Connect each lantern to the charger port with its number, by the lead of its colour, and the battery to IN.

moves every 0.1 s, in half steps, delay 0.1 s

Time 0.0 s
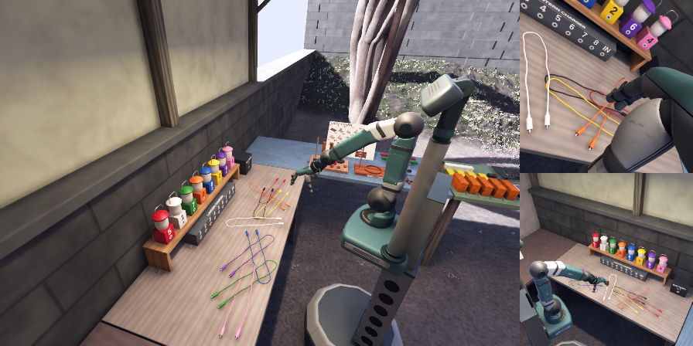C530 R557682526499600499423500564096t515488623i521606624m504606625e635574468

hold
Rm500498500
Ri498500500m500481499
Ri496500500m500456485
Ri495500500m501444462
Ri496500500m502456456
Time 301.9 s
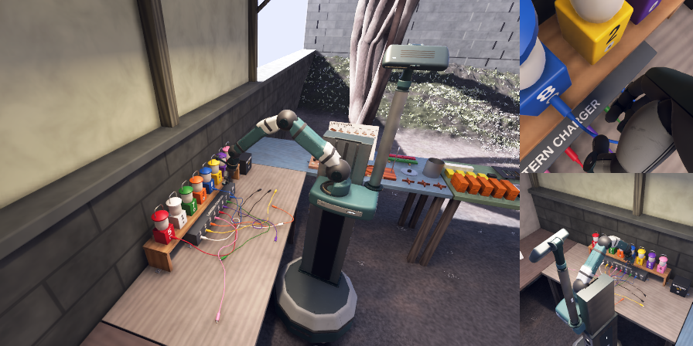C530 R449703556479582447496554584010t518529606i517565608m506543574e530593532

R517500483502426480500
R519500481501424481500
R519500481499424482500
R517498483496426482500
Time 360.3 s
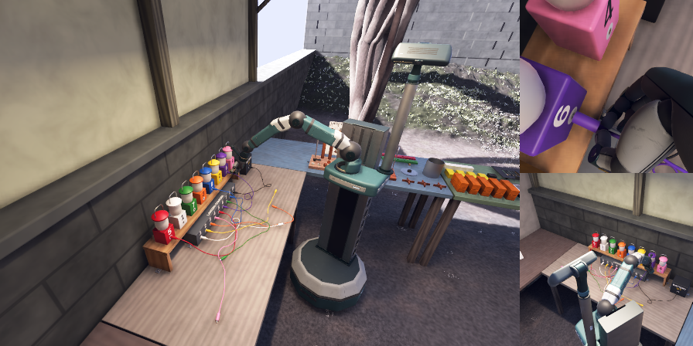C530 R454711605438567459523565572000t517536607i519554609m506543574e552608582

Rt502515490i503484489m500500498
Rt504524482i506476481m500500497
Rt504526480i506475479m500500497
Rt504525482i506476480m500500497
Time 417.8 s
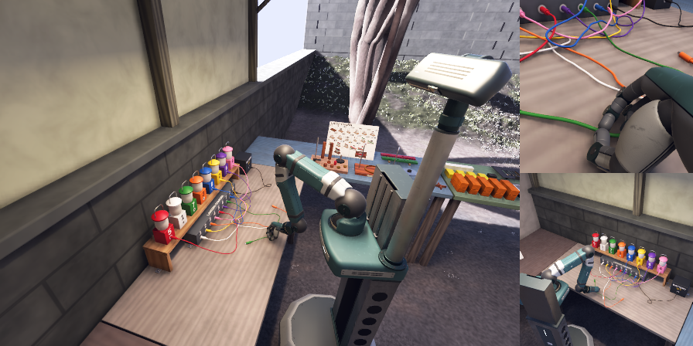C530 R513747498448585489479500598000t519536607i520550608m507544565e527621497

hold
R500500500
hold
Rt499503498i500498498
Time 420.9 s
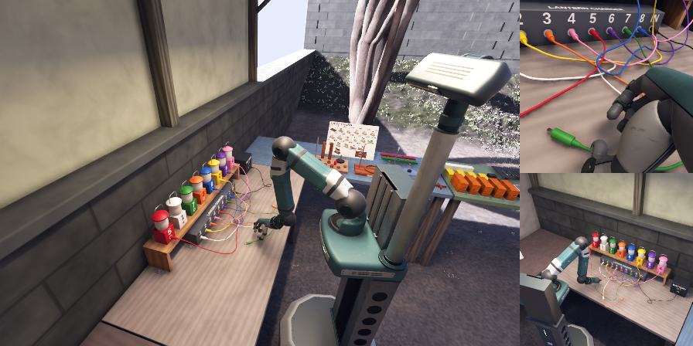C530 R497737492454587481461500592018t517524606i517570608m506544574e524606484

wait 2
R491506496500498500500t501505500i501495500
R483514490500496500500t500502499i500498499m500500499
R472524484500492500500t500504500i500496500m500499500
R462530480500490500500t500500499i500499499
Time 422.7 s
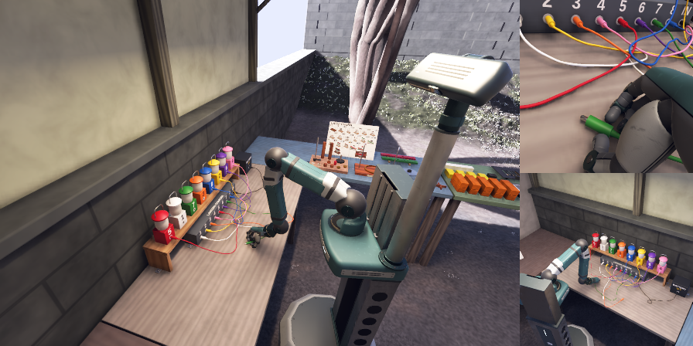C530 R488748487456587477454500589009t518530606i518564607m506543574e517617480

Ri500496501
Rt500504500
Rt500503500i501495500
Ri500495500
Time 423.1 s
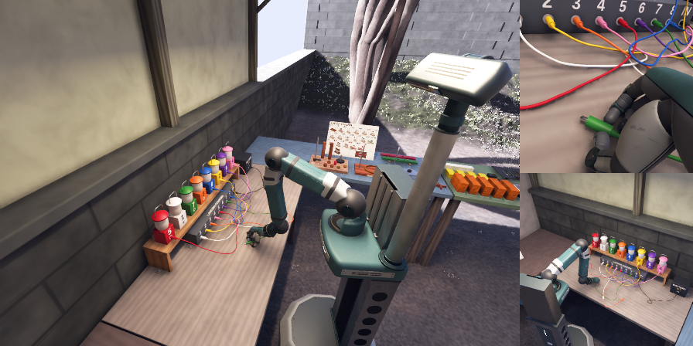C530 R488748487455587477454500589004t518533606i518560608m506543574e517617480

Rt499502500
Rt499500499i500499499
Rt500505497i501494497m500500498
Rt501511494i502490494m500500497
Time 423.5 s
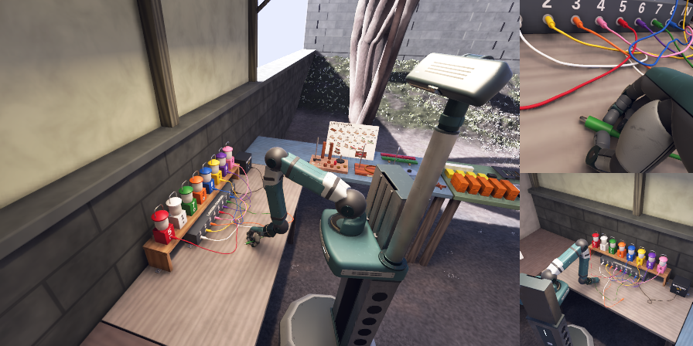C530 R487748487456587477454500589002t518534605i518558607m506543574e517617480

Rt501512494i502489494m500500497
Rt501512494i502488494m500500497
R501502498i502488495m500500497
R501496498m500500497
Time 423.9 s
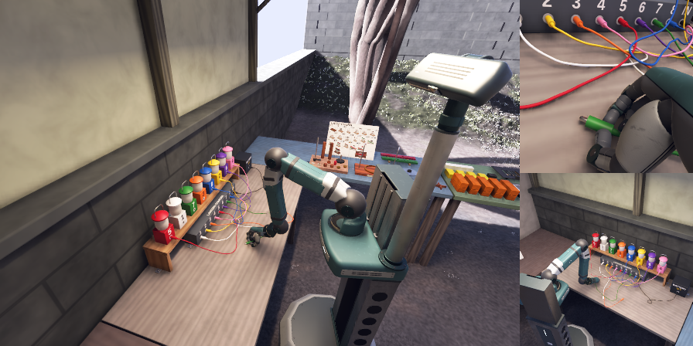C530 R488748487456587477454500589000t519535605i520557607m506543570e517617480

R501484498i501488494m500500497
R498470499t501511495i502490494m500500497
R494448501t500506497i501494496m500500497
R489426502496504499500t500504498i501495498m500500497
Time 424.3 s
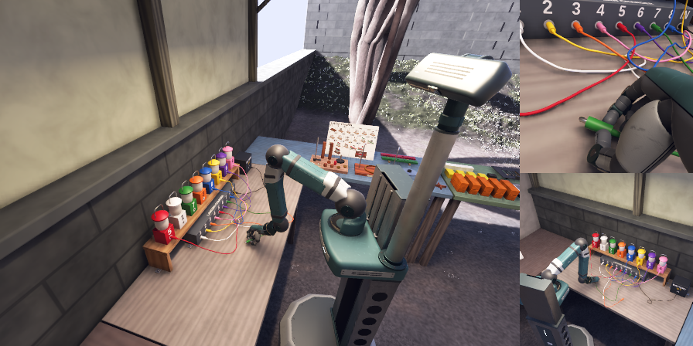C530 R487742487456587477454500589000t518535605i519557607m506543566e519610479

R471404509486510499500
R452392515478516499500m500501498
R437392519474520498500t501505498
R428396522471524496500t501506498i501494497
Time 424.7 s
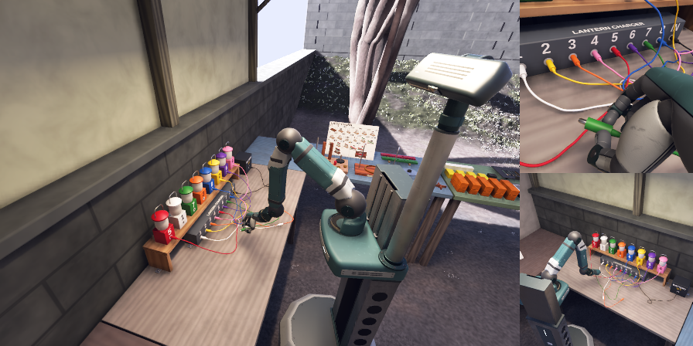C530 R478720489453583470464513592001t518535606i519557608m506544563e531588471

R415406525466530495500t501507497i501493496m500501499
R407420529465534494500t501509496i501492495
R402442530463536493500t501510495i502491494
R397464529464540491500t501511494i502490494
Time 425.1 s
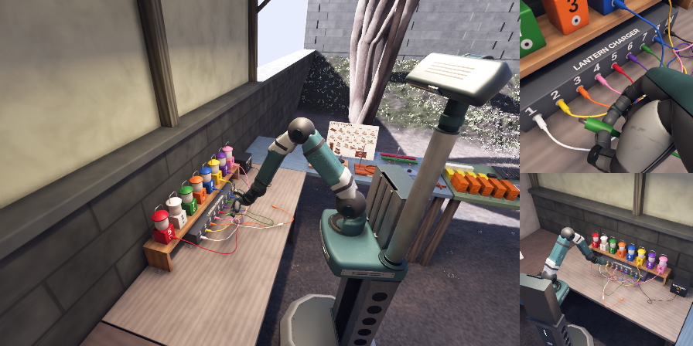C530 R458703495448576461488538592001t518535606i519557607m506545563e536581466

R401492527467540491500t502513493i503488493
R408516527470538490500
R415538525475534490500t502514493i503487493
R424550524481530491500
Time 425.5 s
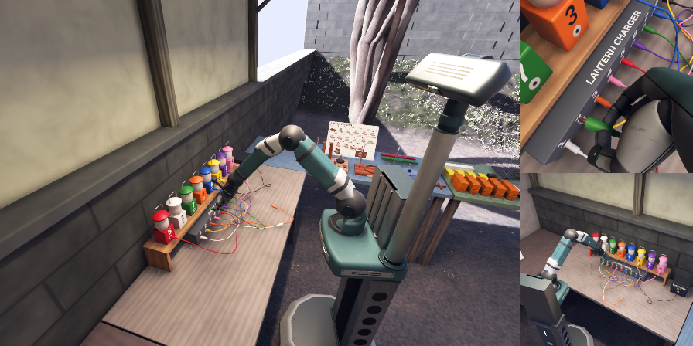C530 R438705500442571460516557580001t518535606i518557607m506545563e526592469

R439542520488518496500
R452526515496508499500
R470510510
R485504507
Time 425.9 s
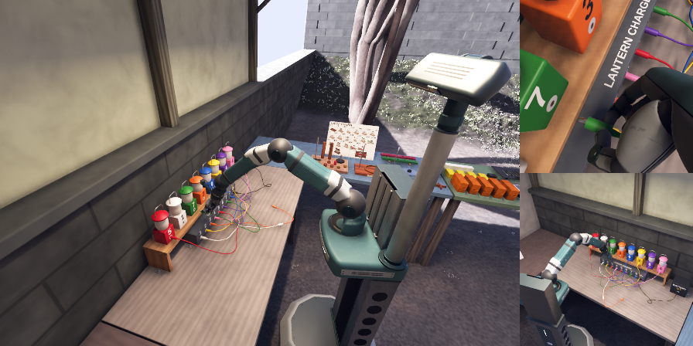C530 R427711503441571461524561575001t518535606i518557608m506545563e518604472

R495500504t501510495i502490495
Rt501506498i501494497
hold
Rt501506497
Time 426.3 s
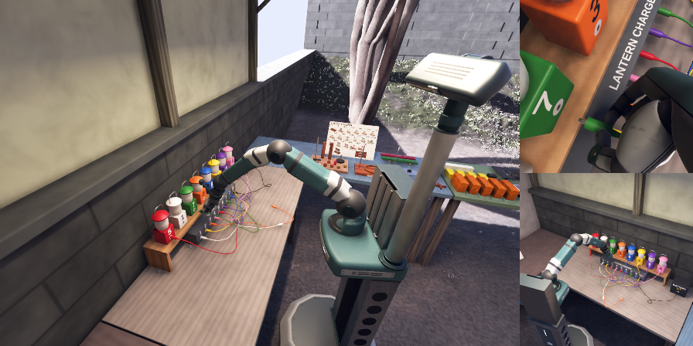C530 R426711504441571461524561575001t518535606i518557608m506545563e518605472

hold
R497500500
R490498503
R483498507498502499500
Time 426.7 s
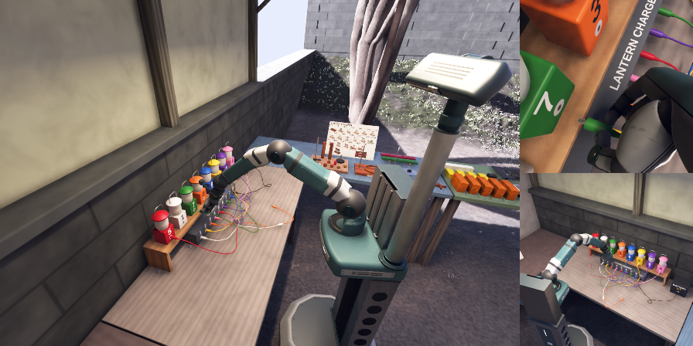C530 R426711504441571461524561575001t518535606i518557608m506545563e518605472

R480498510
R480500510
R483498507500502500500
R486500505
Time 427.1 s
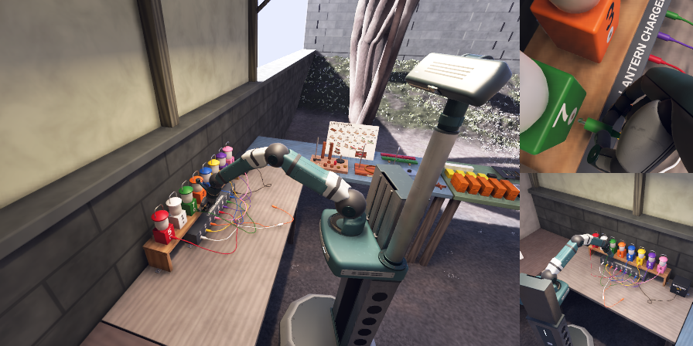C530 R421711506440571462525562575001t518535606i518557608m506545563e516609473

R488500503
R490500503
R493500503
Rt502508496i501493496
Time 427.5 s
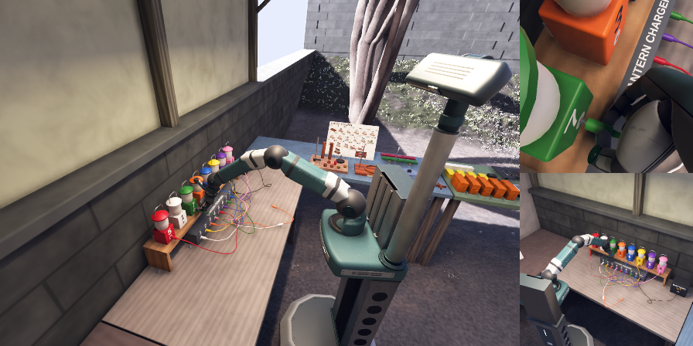C530 R420711507440571462525562574001t518535606i518557608m506545563e515611473

Rt502509496i502491495
Rt502511495i502490494
R497498500t503515492i503487492m500500501
R493498500t504523485i505480485
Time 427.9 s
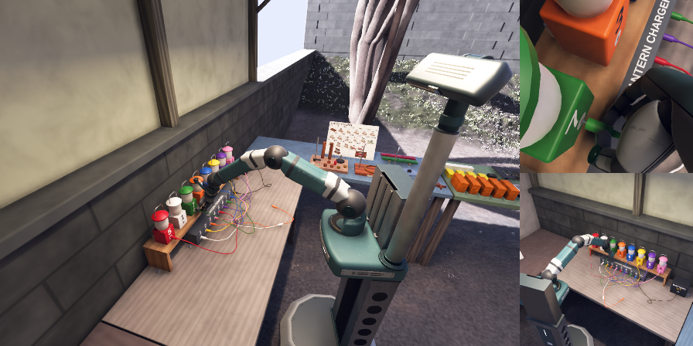C530 R420711507440570462525562574001t518535606i518557608m506545563e515611473

R487496501t505527481i506476481
R483496500500498500500
R480496500i507475480
R480494500m500500499
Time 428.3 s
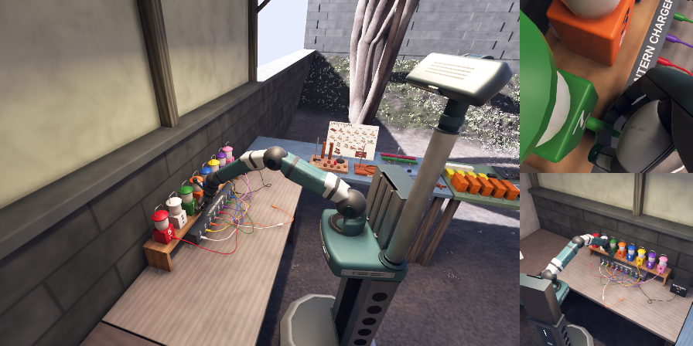C530 R418711507441571461525562574000t518536606i518558608m506545563e515613473

R478494499
R478494499
hold
hold
R483494500t502514492i503485491
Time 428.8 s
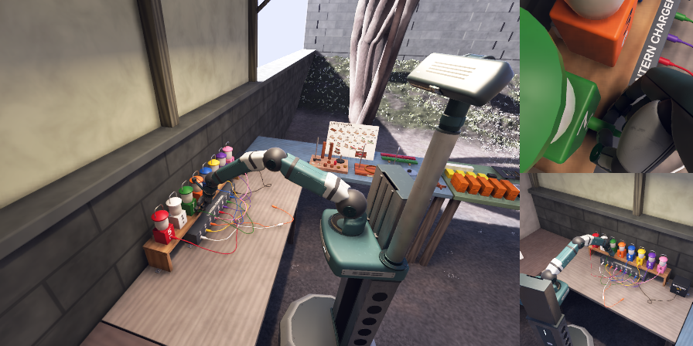C530 R418710507441571461526562574000t517537605i518558608m506545562e514614473

R484496501t501500500i500499500
R488498499t500497500i500501500
R498500499500500500500t501494502i499503500
R513496499t500491501i499506499m500499503
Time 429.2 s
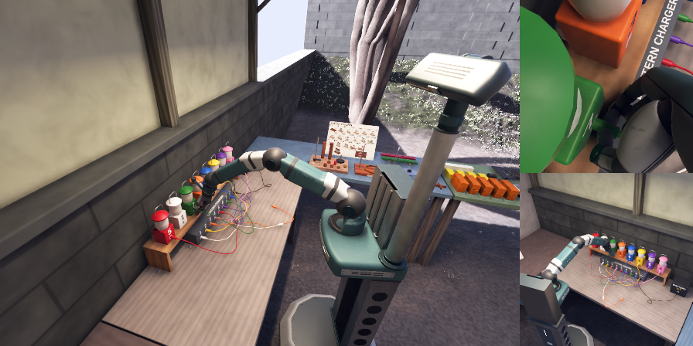C530 R416710507440570462525562574003t517535605i518561609m506545562e514614473

R526488504500502497500t500493502i499506499m500499506
R543476512t501496500
R558470522502504501500t501499500i500501499m500500506
R581480539505502504500i500499500m500500506
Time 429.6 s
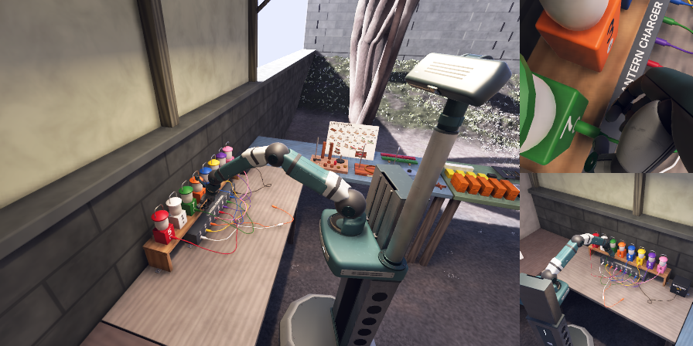C530 R425706509440571463527562574012t517529606i517566608m506544569e519605473

R601498551511500505500
R611516561514498508500m500500503
R615526563517496507500m500500502
R616530562518496506500
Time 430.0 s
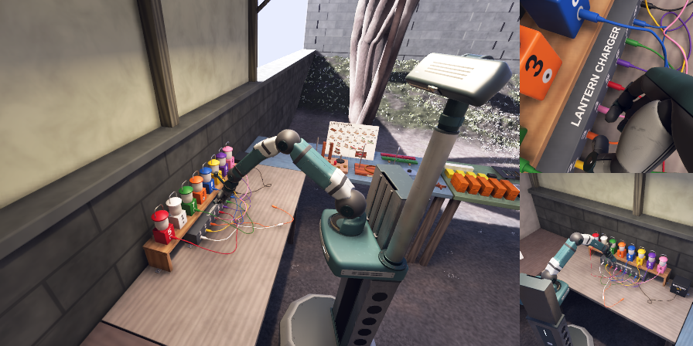C530 R447708521436571469523555580011t518529606i517566608m506544573e529594479

R616532562519498504500
R617532560520498502500
R618532559520500502500
R620532555522502501500
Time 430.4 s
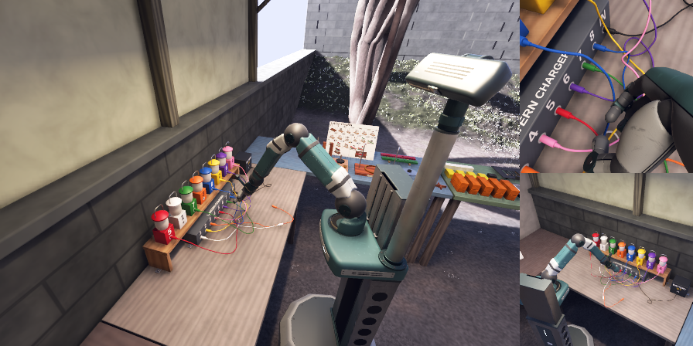C530 R472715534435573479520543588011t518529606i517566608m506544574e538592486

R622530554523502499500
R620530552524502498500
R621532551522504496500
R624534548524506495500
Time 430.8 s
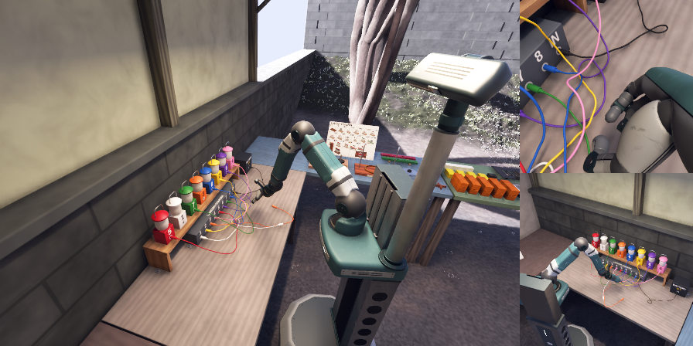C530 R497722545435576493522528593011t518529606i517566608m506544574e546593496

R623532545525506493500
R623532545523508492500
R620532542523508489500
R613534538521508488500
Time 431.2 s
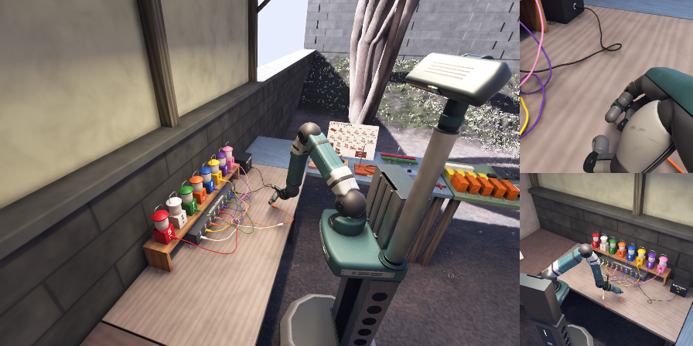C530 R523729555440579509528510595011t518529606i517565608m506544574e556600507

R598536529518508489500
R560536519512506494500
R526534509
R506522502
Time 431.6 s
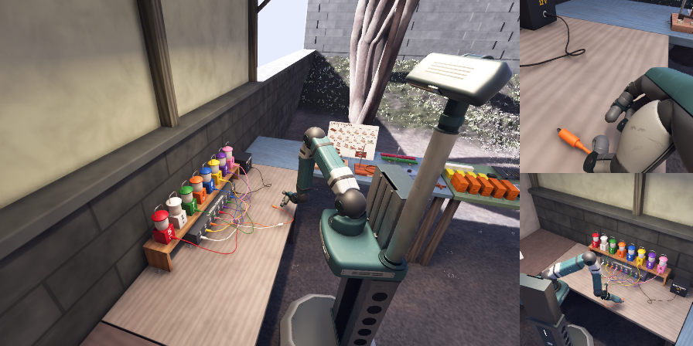C530 R536736559444581519532500595011t518529606i517565608m506544574e562608514

hold
hold
hold
R491504506500498500500
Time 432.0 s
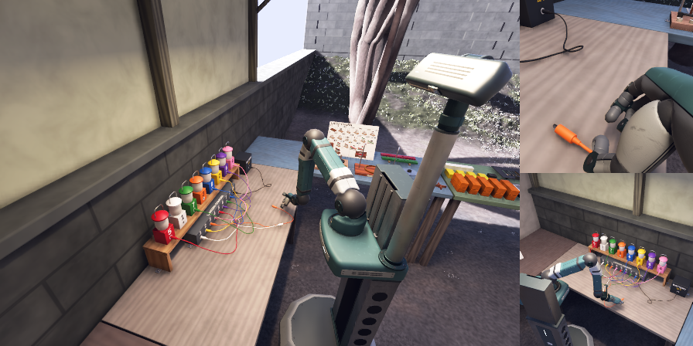C530 R536737559444581519532500595011t518529606i517565608m506544574e562609514

R479512509500496500500
R465522514500494500500
R455530517500492500500
R459534515500494500500
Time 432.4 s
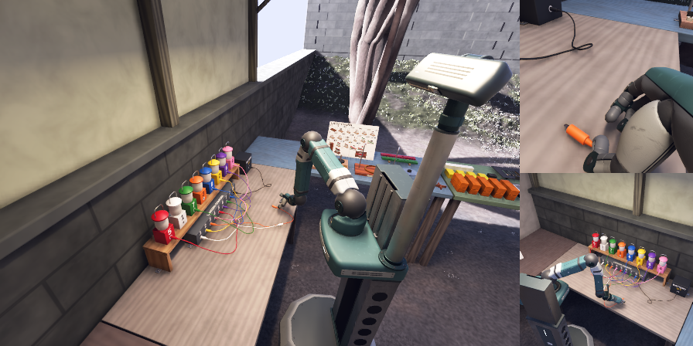C530 R530741562444581517528500596011t518529606i517565608m506544574e558613515

R469536512500494500500
R483528507
R493520503
R500512500
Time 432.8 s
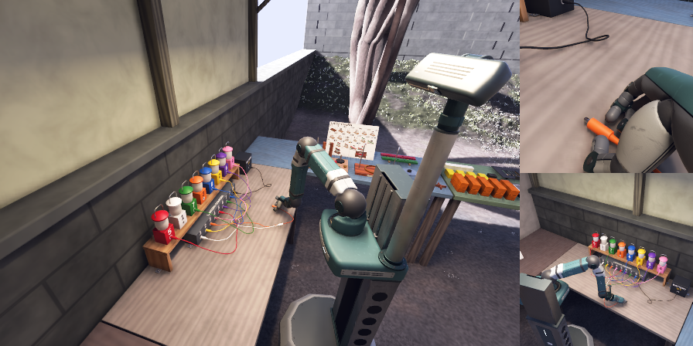C530 R525748564443581515525500597011t518529606i517565608m506544574e555620516

R500508500
hold
hold
hold
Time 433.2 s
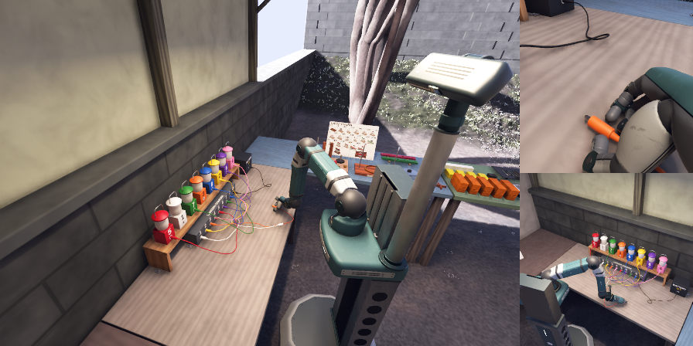C530 R525748564443581515525499597011t518529606i518565607m506544574e555620516

Rt499500501
hold
hold
Rt498500501
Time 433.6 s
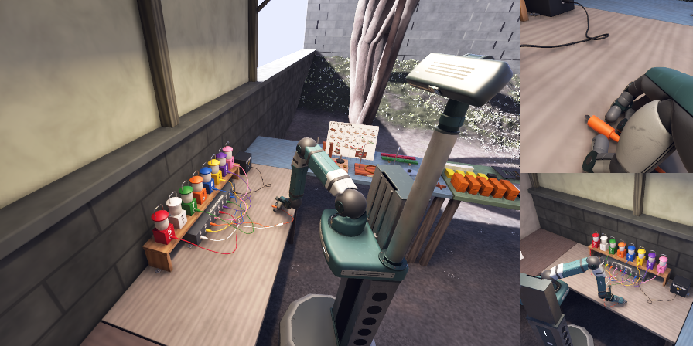C530 R525748564443581515525500597011t518529606i518565607m506544574e555620516

hold
Rt499505501i500496501
Rt499505500
Ri501495500
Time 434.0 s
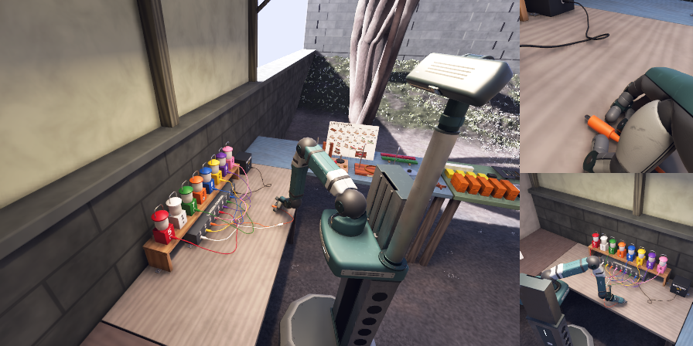C530 R525748564443581515525500597007t518531607i518563608m506544574e555620516

Ri500495500
Ri500495500
Rt499500500i499500500
Rt500501499i501497499m500500499
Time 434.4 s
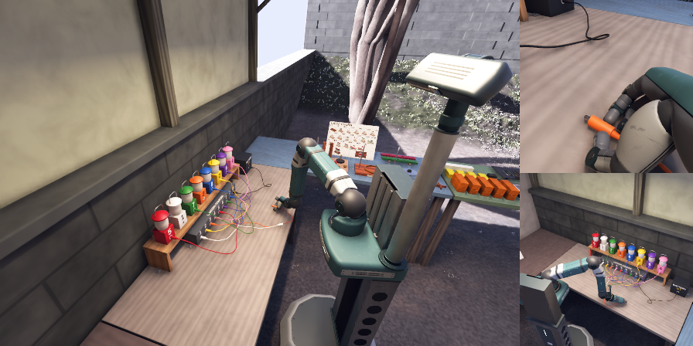C530 R525748564443581515525499597004t518533606i518559608m506544574e555620516

Rt500507496i501493496m500500497
Rt501512494i503488494
Ri502489494m500500497
R500502497t501512495i502488494m500500497
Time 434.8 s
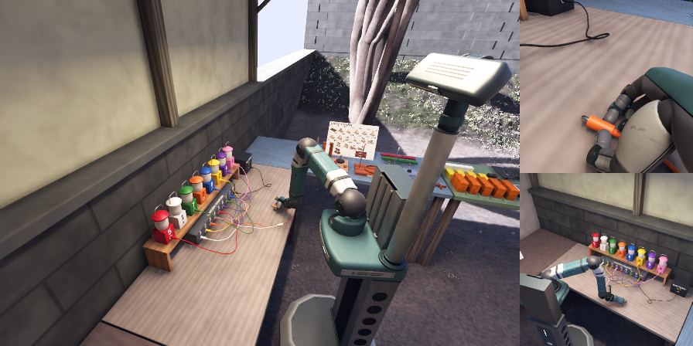C530 R525748564443581515525500597001t519535604i521558607m506544571e555621517

R501500498m500500497
R501494498m500500497
R501482498m500500497
R497464500499500502500t501509496i501490495m500500497
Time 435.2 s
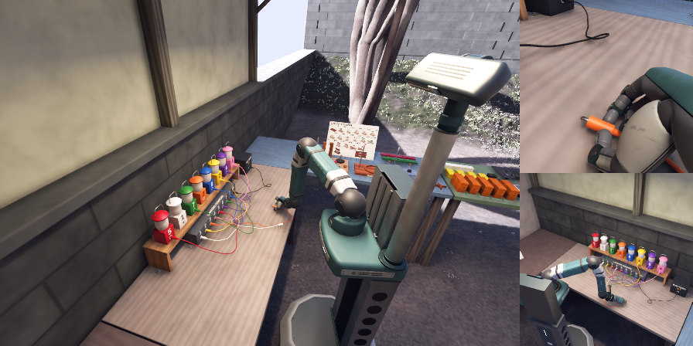C530 R525747564443581515525500597000t518536605i519557607m507544568e555619516

R494440501496502502500t501505498i501494497m500500497
R492420501493502503500t501504499i501495498m500500497
R486398502489506505500i501494497
R476384502483508507500m500501498
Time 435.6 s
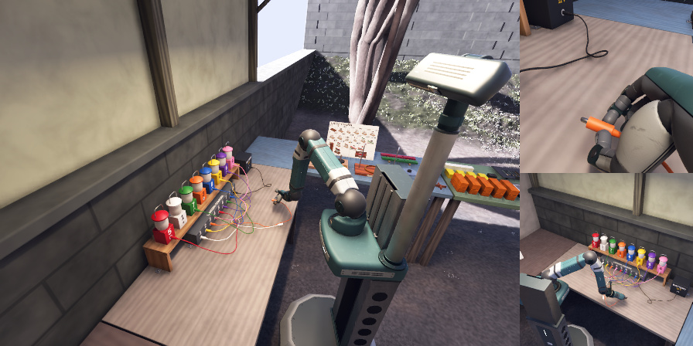C530 R524730564442580513528505596001t518535606i519557608m507544564e557603510

R461382499476510510500t501506497
R443388493473510510500t501508497i501492496
R423402484473506507500t502509496i502491495
R410418474474504506500t501510495i502490494
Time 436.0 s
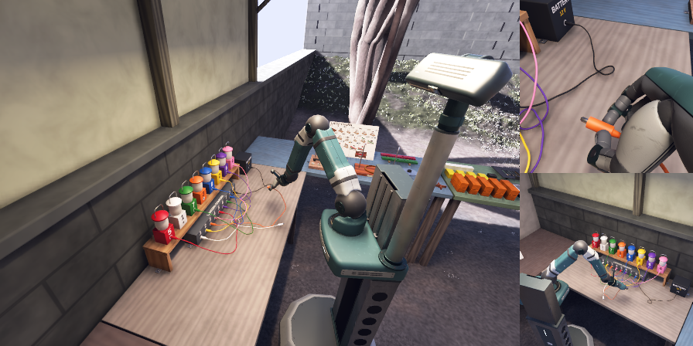C530 R512706562437578502533524591001t518535606i518557608m507545563e559584495

R399436462474502506500t502511494i503489493
R394452452476498502500t502512494i503488493
R389468442477496501500i501488492
R391482433480496500500t503514493i496487492
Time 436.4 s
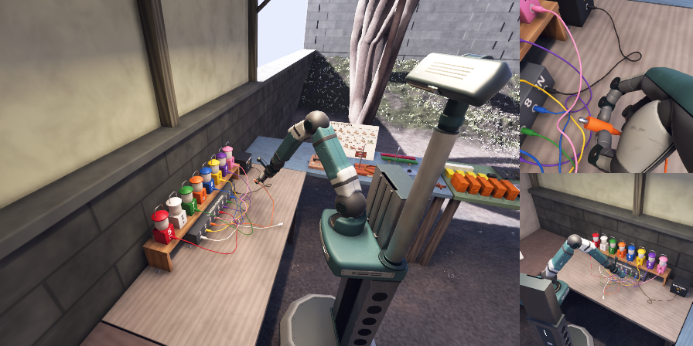C530 R491695552435575488532541585000t517535606i526555607m507545563e553580486

R394498425481494499500
R396512422482492497500
R399526424485492497500
R398536429487492498500
